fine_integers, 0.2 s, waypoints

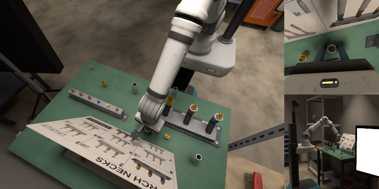R 602 -98 13, -1 0 -100, -18 -98 0, 45. Base. Camera 795 -57 609, -50 -19 -84, -38 93 1
60187,-9814,1298,31286,-2791,-142,4511,0,0,0

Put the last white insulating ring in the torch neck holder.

60221,-9830,1298,31287,-2791,-137,511,0,0,0
